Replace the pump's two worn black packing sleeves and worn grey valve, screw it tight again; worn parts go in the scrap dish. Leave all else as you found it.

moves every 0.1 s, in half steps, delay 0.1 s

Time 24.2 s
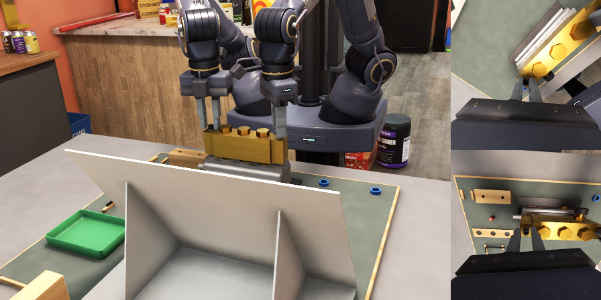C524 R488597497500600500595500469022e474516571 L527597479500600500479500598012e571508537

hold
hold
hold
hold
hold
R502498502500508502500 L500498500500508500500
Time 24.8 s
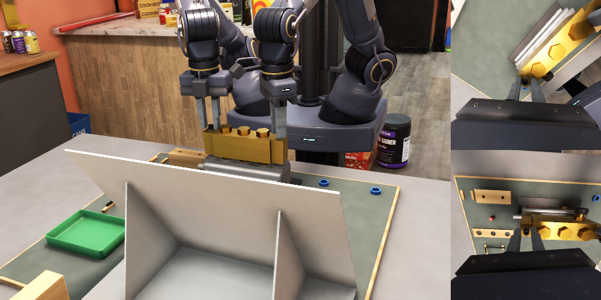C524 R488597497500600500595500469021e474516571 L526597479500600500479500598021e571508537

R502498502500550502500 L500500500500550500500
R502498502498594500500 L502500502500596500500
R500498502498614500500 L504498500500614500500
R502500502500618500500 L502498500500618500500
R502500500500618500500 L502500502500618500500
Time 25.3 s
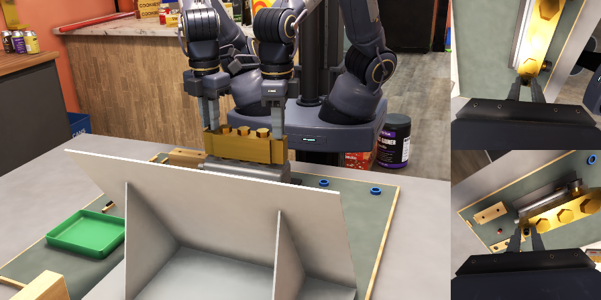C524 R488597497500600500562500421021e478514572 L526597479500600500537500593021e575508533

R500498500500618500500 L502500502500618500500
R500498502500618500500e532490497 L502498502500618500500
R502498502500618500500 L500498502500618500500
R502498502500618500500 L502498502500618500500
R500500502500616500500 L502498502500616500500
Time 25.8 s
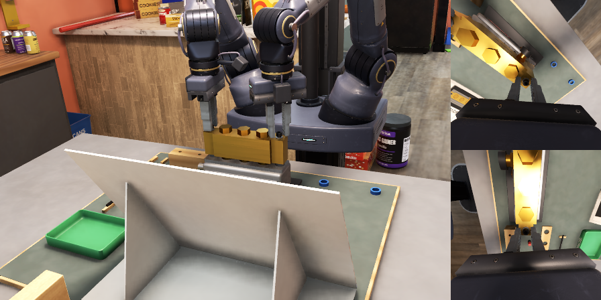C524 R489597497500600500455500410021e486511571 L526597479500600500600500506021e581509527

R500500502500618500500 L502500502500618500500
R502500502500618500500 L500500502500618500500
R502498502500618500500 L500500502500618500500
R502498502500618500500 L500498502500618500500
R500498502500620500500 L502498502500620500500
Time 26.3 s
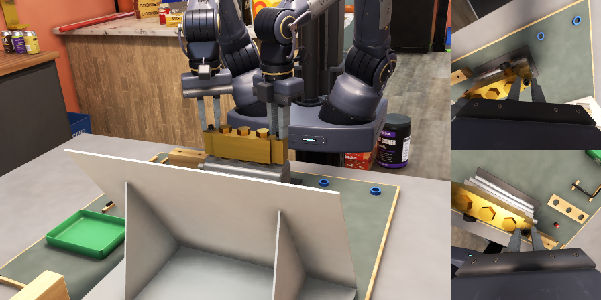C524 R488597497500600500400500500021e493510570 L526597479500600500550500414021e587511522

R500500502500620500500 L502500500500620500500
R502500502500616500500e539498492 L500500502500618500500
R502500502500618500500 L500498502498618500500
R500498502500618500500 L502498502498616500500
R500498502500618500500 L502500502500618500500
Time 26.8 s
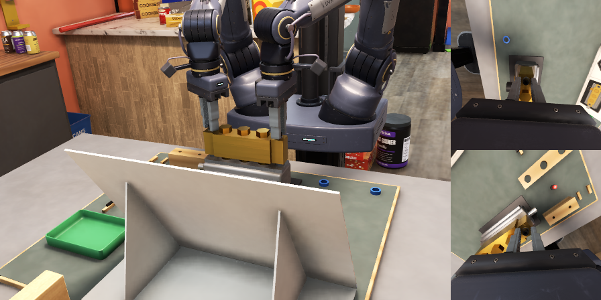C524 R489597497500600500457500590021e503509569 L526597479500600500443500418021e591514516

R500498502500618500500 L500500502500620500500
R500500502500616500500 L500498502500616500500
R502500502500618500500 L500498502500618500500
R502498502500608502500 L500500502500608500500
R500498502500566502500 L502500502500568500500
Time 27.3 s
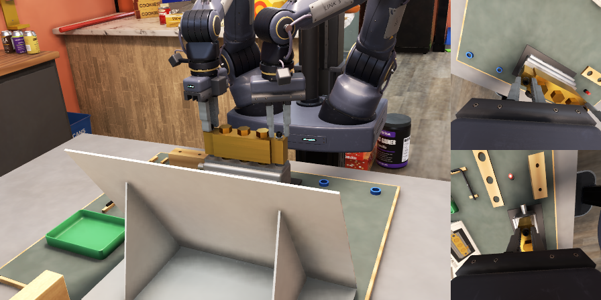C524 R489597497501600500563499578021e513510566 L526597479500600500401500516021e595518511

R500500502498524500500
L500498502
hold
R500498502500498500479 L500498502500500500479
hold
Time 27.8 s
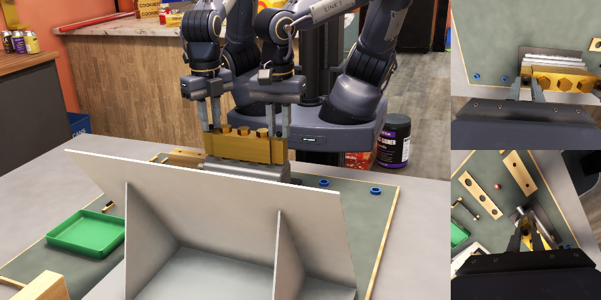C524 R489597497500600500583500555021e516510566 L526597479500600500410500544021e596519509

hold
hold
hold
hold
R500498504500492500500 L500498502498492500500
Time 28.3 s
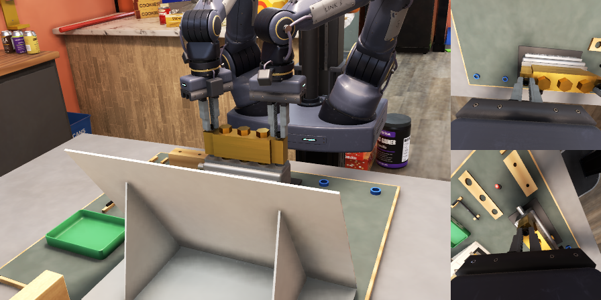C524 R489597497500600500583500556012e516510566 L526597479500600500410500544012e596519509

R500498504500450500500 L500498502498450500500
R500498504500406500500 L500498502500406500500
R500498504500386500500e467496505 L500498502500386500500
R500498504500382500500 L500498502500382500500
R500498504500380500500 L500498502500382500500
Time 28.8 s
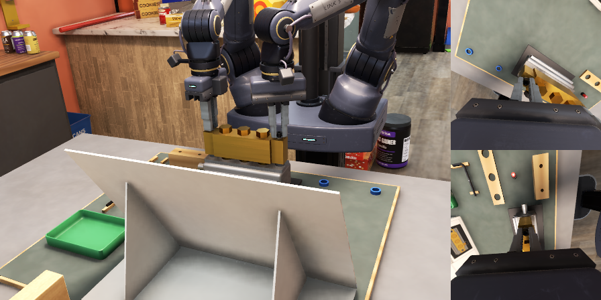C524 R488597497500600500539500592012e510509567 L526597479500600500401500487012e594517512

R500498504500378500500 L500498502498380500500
R500498504500382500500 L502498502498382500500
R500498504500382500500 L502498502500382500500
R500498504500382500500 L502498502500382500500
R500498504500382500500 L502498502500382500500
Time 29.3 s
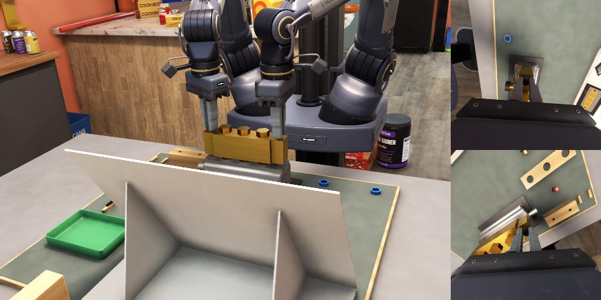C524 R489597497500600500426500567012e498509570 L526597479500600500479500402012e589512519

R500498504500380500500 L502498504500380500500
R500498504500382500500 L502498504500382500500
R500498504500382500500 L502498504500384500500
R500498504500384500500 L502498504500384500500
R500498504500382500500 L502498504502382500500
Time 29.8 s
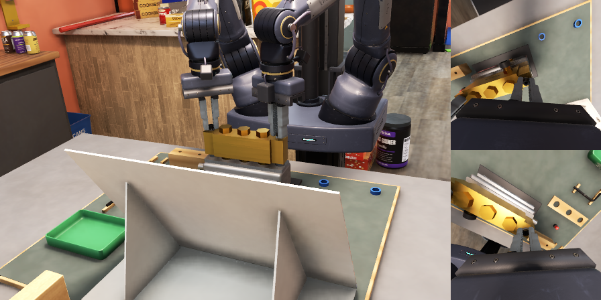C524 R489597497500600500407500462012e489510571 L526597479500600499579500439012e584510524

R500498504500380500500 L502498504502382500500
R500498504500382500500e478508500 L502498504500382500500
R500498504500384500500 L500498504500382500500
R500498504500380500500 L500498504500380500500
R500498504500382500500 L500498504500382500500
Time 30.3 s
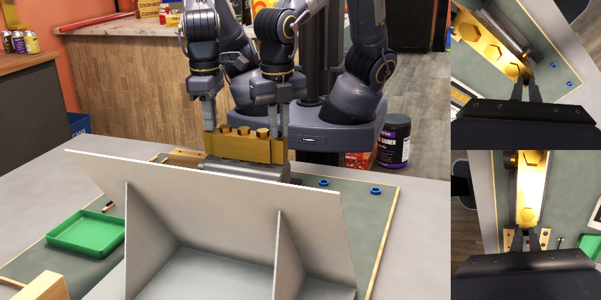C524 R489597497500600500494500400012e482512571 L526597479500600500589500545012e578509530

R500498504500384500500 L500498504500384500500
R500498502500382500500 L500498504500384500500
R500498502500382500500 L500498504500382500500
R500498502498392500500 L500498504500392500500
R500498502498432500500 L500498504500434500500
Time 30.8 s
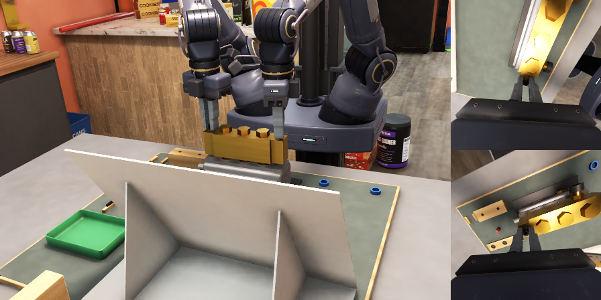C524 R489597497500600500587500451012e475516572 L527597479500600500499500600012e571508536

L500498504500476500500
hold
R500498502500500500500
hold
R500498502500500500510 L500498504500502500510
R500498502500500500508 L500498504500502500508
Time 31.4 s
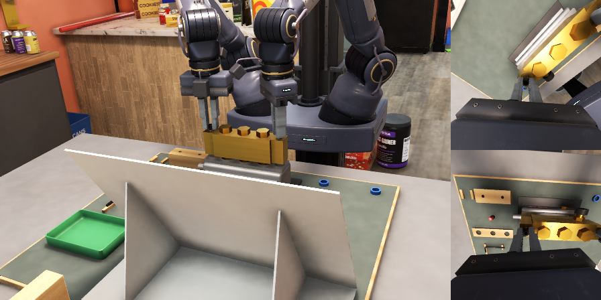C524 R489597497500600500595500469012e474516572 L527597479500600500478500598012e571508537

hold
hold
R502498502500508500500 L502498500500510500500
R502498502500550500500 L502500500500550500500
R502498502500594500500 L502500500500594500500
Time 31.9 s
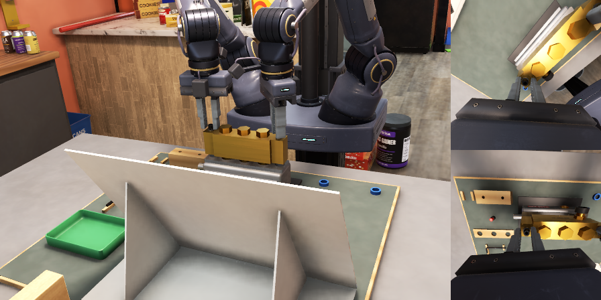C524 R488597497500600500593500462020e474516572 L526597479500600500486500599020e571508537

R502498502500614500500 L502498502500616500500
R502500502500616500500 L502498502500618500500
R502500502500618500500 L502500502500616500500
R502498502500616500500 L502500500500616500500
R502498500500618500500e533490495 L500498500500618500500
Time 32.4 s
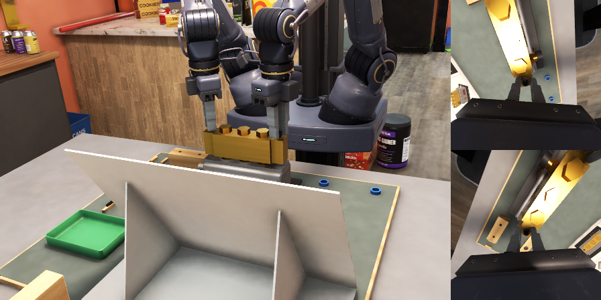C524 R488597498500600500510500401020e480513572 L526597479500600499581500558020e578508531

R500498500500618500500 L500498502500616500500
R500498502500618500500 L502498502500618500500
R500500502500616500500 L502500502500616500500
R502500502500618500500 L502500502500618500500
R502498502500616500500 L502500502500616498500
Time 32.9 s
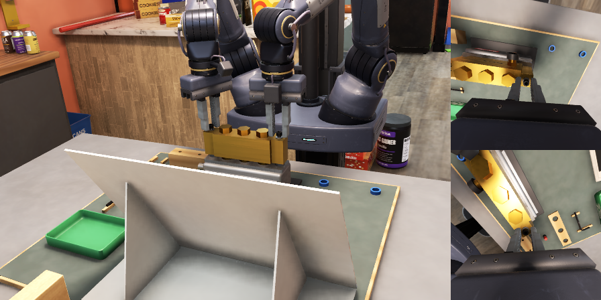C524 R488597497500600500409500458020e490510571 L526597479500600500582500443020e585510524

R502498502500616500500 L500498502500616498500
R500500502500618500500 L500498502500618500500
R500500502500616500500 L502500502500618500500
R502498502500618500500e537498492 L502500502500618500500
R502498502500620498500 L500500502500618500500
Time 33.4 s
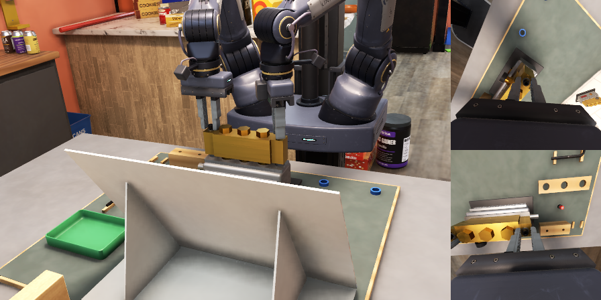C524 R488597497500600500423500563020e499509570 L526597479500600500484500401020e589513518

R500500502500616500500 L500498502500616500500
R500500502500618500500 L500498502500618500500
R502498502500616500500 L502498502500616500500
R500498502500618500500 L502500502500620500500
R500498502500620500500 L500500502500620500500
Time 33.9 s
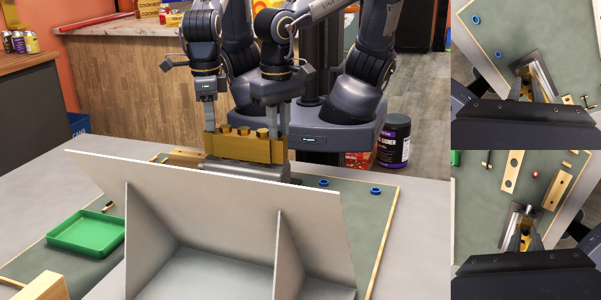C524 R488597497500600500512500599020e506509568 L526597479500600500408500460020e593515514

R500500502500616500500e546508486 L500498502500616500500
R500500502500610500500 L500498502500610500500
R502500502500566500500 L502500502500566500500
R500498502500522500500 L500500502500522500500
R500498504 L500498502
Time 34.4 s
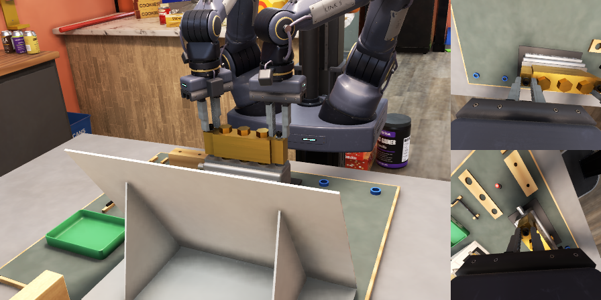C524 R489597497500600500583500556020e516511565 L527597479500600500410500544020e596519509

hold
R500498502500500500480 L500498502500500502480
R500498502
hold
hold
